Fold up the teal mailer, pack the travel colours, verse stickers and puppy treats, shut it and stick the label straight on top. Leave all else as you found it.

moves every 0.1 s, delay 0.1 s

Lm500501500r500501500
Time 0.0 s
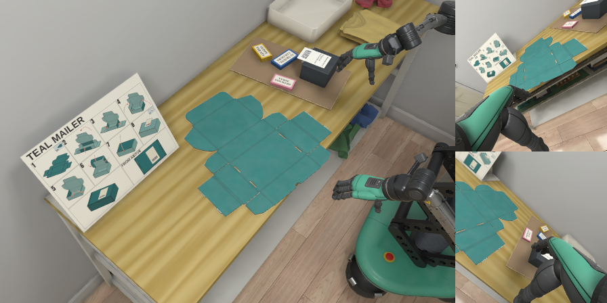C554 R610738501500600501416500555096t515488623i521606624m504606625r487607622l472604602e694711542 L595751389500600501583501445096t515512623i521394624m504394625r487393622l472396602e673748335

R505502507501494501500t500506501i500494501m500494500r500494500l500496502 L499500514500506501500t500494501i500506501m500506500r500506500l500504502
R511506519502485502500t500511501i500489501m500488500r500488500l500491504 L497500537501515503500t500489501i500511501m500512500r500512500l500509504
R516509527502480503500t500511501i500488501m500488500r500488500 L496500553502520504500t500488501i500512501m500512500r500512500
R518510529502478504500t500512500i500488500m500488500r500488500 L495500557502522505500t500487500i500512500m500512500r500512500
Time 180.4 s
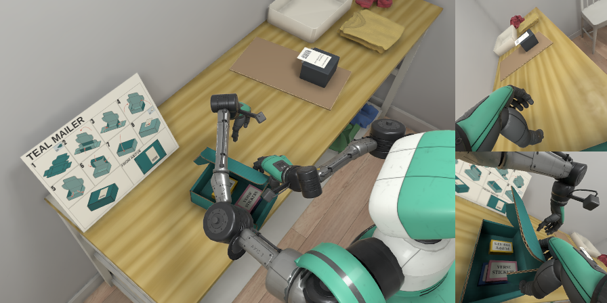C554 R529753405487598513454482587055t515513624i520588625m504580625r487577622l473579609e616729425 L514753453496600491457490410055t515488625i521418625m504418625r488418622l473415609e502722356

L496494499501501499500t500496500i500504500m500504500r500504500l500505500
L483475496506502497500t500490500i500509500m500509500r500510500l500511500
L472457493510503495500t500488500i500512500m500512500r500512500l500512500
L467450490511504494500t500495499i500503500m500501500r500505499l500504500e482486486
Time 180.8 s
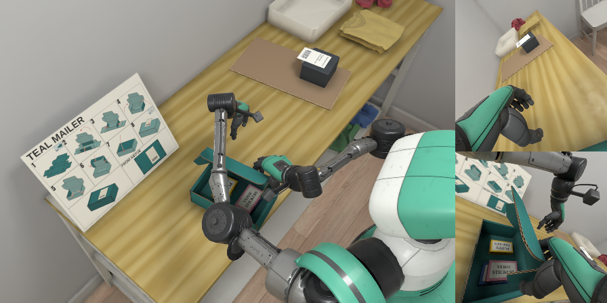C554 R529753405487598513454482587055t515513624i520587625m504580625r487577622l473579609e616729425 L510746453498600497455496411043t515482625i521424625m504424625r488425622l473423609e499721353

L466453486511504494500t500501500i500501500m500500501r500502499l500501500
L465460478511503494500t499498500i500503500m500503500r500501500l500502500
L464470468510502494500t500487497i500509498m500505499r500502500
L464481458509501495500t499500500i500501500m500501500r500500501l499501500
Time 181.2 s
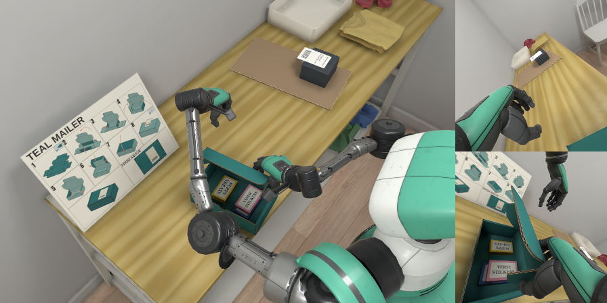C554 R529753405487598513454482587055t515513624i520588625m504580625r487577622l473579609e616729425 L495728445507599513451515414034t515477624i521429625m504428625r488429622l473427609e490719343

L465489452508500495500t500497500i500502500m500501500r500501500
L467493449507500495500t501489498i500506499m500504499
L469497449506500496500t500501500i500499500m500501500
L475506448504500497500t500505501i500497501m500500501e490510449
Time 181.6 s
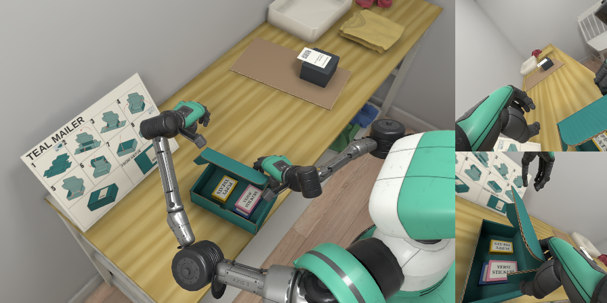C554 R529753405487598513454482587055t515513624i520588625m504580625r487577622l473579609e616729425 L481722425514596526452529417019t515467623i521435624m504432625r488430622l472428609e483725323

L483516448502500498500m500499501l500501500
L492526449
L502533453498501500500
L513537458497501501500
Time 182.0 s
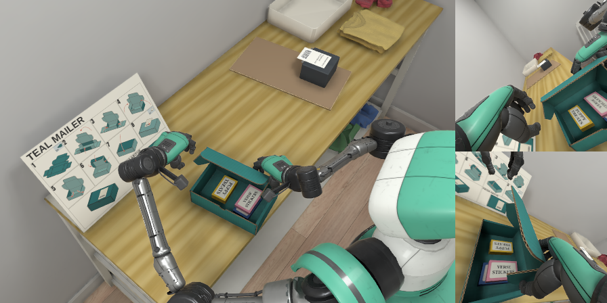C554 R529753405487598513454482587055t515513624i520588625m504580625r487577622l473579609e616729425 L475730403516594529453533418029t515475624i521431626m504430626r488430622l472428609e483729299

L524537464497500501500
L537535474496500501500
L545532483496501501500
L549531487497501501500
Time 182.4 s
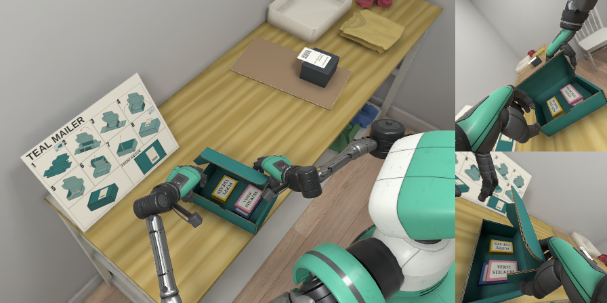C554 R529753405487598513454482587055t515513624i520588625m504580625r487576622l473579609e616729425 L487746389514596525452528417030t515475624i521431626m504430626r488430622l472428609e487728280

L548532489497500501500e508496478
L544537494497500501500e507501487
L535536499e506507495
L519521501
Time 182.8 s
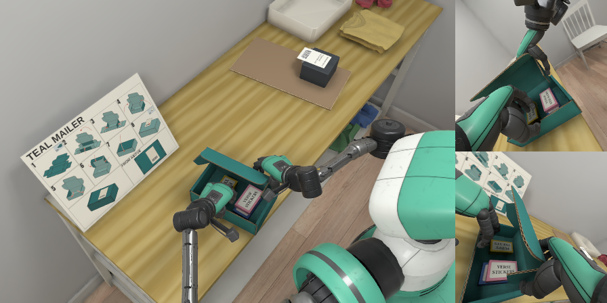C554 R529753405487598513454482587055t515513624i520588625m504580625r487576622l473579609e616729425 L507760386512597521451524416030t515475624i521431626m504430626r488430622l472428609e490728273

hold
hold
L501507502497500502500
L502514504495500503500
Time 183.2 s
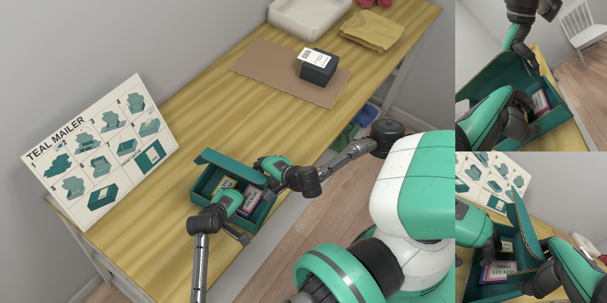C554 R529753405487598513454482587055t515513624i520588625m504580625r487576622l473579609e616729425 L510764386512597521451524416030t515475624i521431626m504430626r488430622l472428609e490729274

L501517503
L501517501
L500517499
L499516499
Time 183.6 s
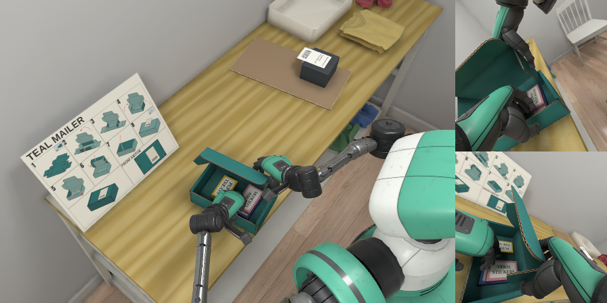C554 R529753405487598513454482587056t515513624i520588625m504580625r487576622l473579609e616729425 L511771387510598517451519415030t515475624i521431626m504430626r488430622l472428609e491732276

L500510500
hold
L500500500
hold
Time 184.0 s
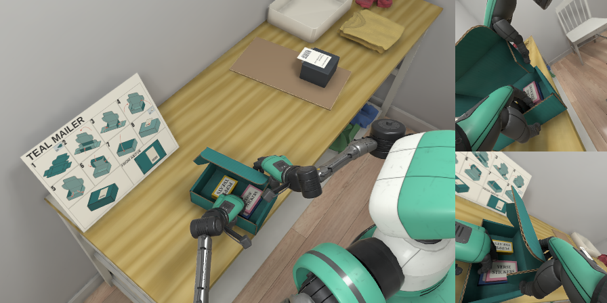C554 R529753405487598513454482587056t515513624i520587625m504580625r487576622l473579609e616729425 L510775387510598517451520415030t515475624i521431626m504430626r488430622l472428609e491733276

Lt500497500i500504500m500503500r500503500l500503500
Lt500495500i500506500m500506500r500505500l500505500
Lt500495500i500507500r500505500l500505500
Lt500495500i500507500m500506500r500505500l500505500
Lt500496500i500507500m500506500r500505500l500505500
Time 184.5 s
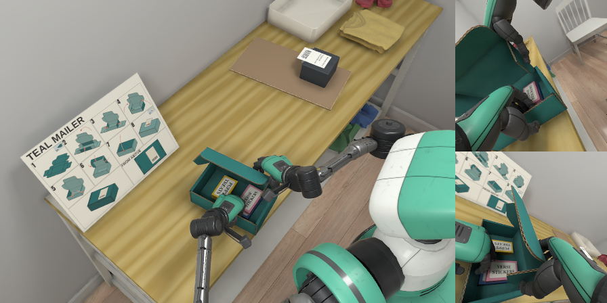C554 R529753405487598513454482587056t515513624i520587625m504580625r487577622l473579609e616729425 L510775387510598517451520415017t515470624i521438626m504437626r488436622l472434609e491733276

Lt500496500i500507500m500506500r500505500l500505500
Lt500496500i500507499m500506499r500505500l500505500
Lt500496500i500507499m500506499r500505500l500505500
Lt500495500m500505500r500505500l500505500
